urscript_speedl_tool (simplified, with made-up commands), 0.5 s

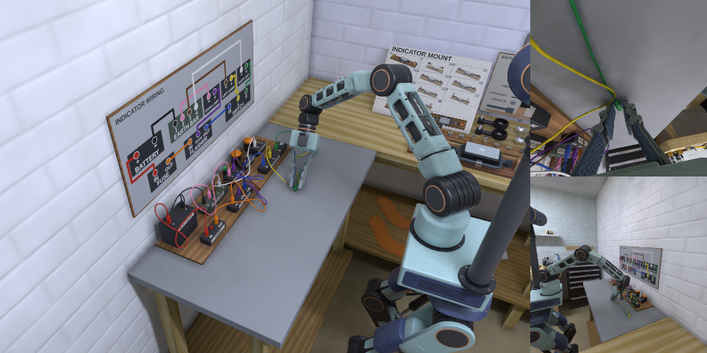R 114 985 1174, -19 79 -59, 95 0 -30, 18. Base. Camera 1009, 0 63 77, 100 0 0

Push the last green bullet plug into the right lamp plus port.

speedl(in_tool([0.000, 0.000, 0.000, 0.00, 0.00, 0.00]), a=5)
rq_move(255)
set_base([0.000, 0.000, 0.000])
